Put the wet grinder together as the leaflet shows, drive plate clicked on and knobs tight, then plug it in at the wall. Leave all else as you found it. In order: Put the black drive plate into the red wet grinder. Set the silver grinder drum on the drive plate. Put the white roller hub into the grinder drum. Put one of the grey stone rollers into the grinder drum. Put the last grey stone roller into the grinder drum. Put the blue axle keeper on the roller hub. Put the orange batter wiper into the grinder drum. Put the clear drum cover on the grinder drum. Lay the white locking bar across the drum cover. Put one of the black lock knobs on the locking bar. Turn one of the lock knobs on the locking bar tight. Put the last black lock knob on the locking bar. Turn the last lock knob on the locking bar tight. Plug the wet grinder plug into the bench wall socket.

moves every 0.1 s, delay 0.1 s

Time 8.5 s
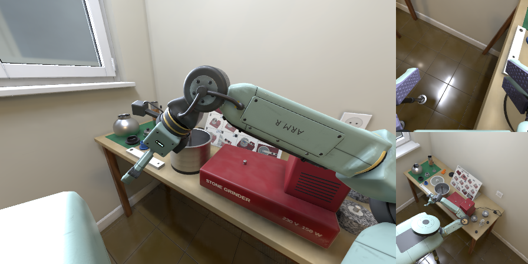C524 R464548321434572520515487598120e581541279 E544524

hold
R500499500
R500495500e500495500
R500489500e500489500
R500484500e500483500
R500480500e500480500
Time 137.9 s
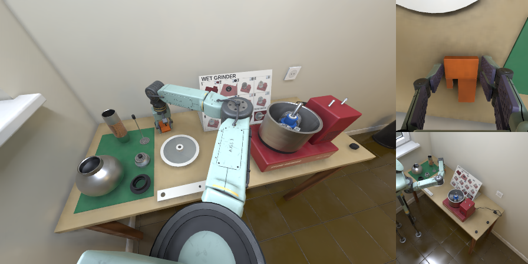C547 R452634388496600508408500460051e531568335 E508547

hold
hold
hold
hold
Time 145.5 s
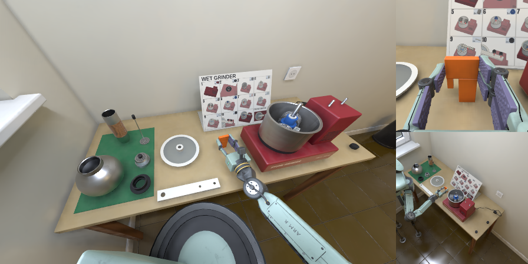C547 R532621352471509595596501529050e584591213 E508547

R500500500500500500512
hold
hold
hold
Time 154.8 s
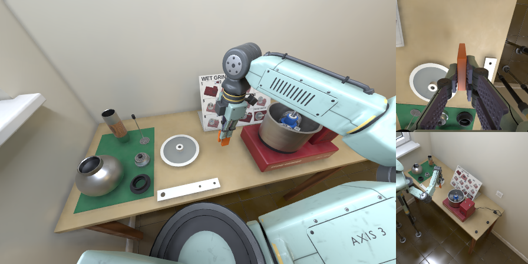C547 R524588333499600500529501404011e584542266 E508547

R487500449e505502469
R489501457e503502475
R491501467e502502481
R495501483
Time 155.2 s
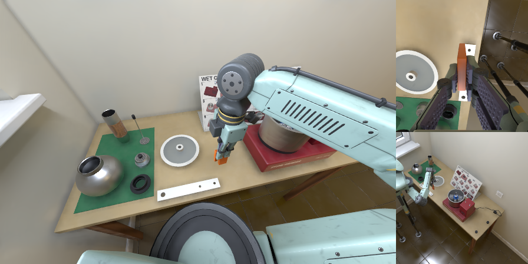C547 R519588312499600500529501404011e586543253 E508547

hold
R500500499
hold
R500500500
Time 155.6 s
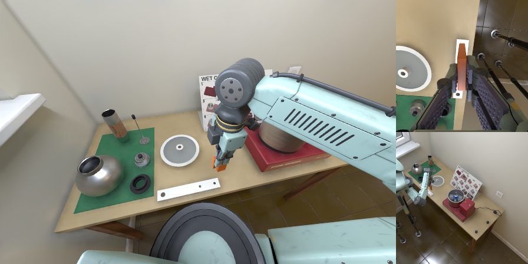C547 R517588307498600499529500404011e586543250 E508547

B500498500
B501496500
B502493500
B502489500
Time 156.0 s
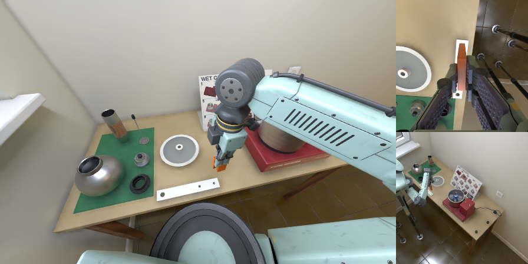C547 R517588307498600499529500404011e586543250 E508547

B503486500
B503483500
B504481500
B505478500
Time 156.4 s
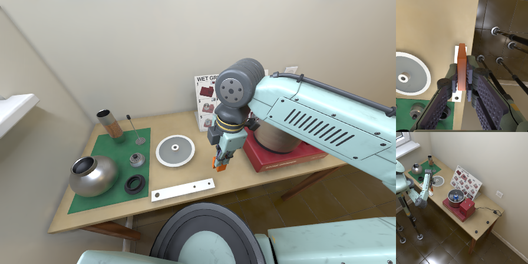C547 R517588307498600499529500404011e586543250 E508547

B505476499
B506473499
B506471500
B507468500
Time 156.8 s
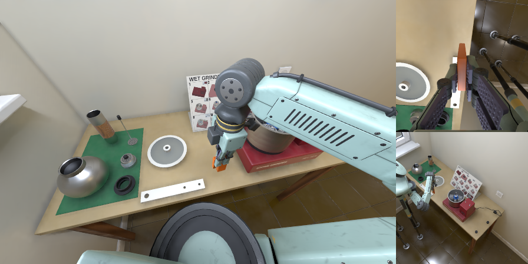C547 R517588307498600499529500404011e588543250 E508547

B507466500
B507464500
B508463500
B508462499
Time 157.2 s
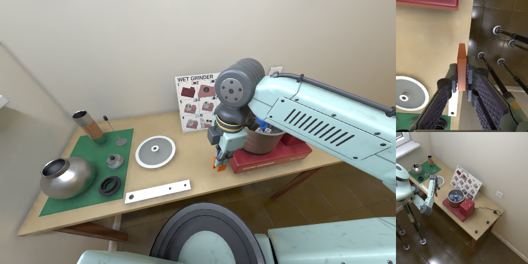C547 R517588307498600499529500404011e586543250 E508547

B508460499
B509458499
B509457500
B509456500
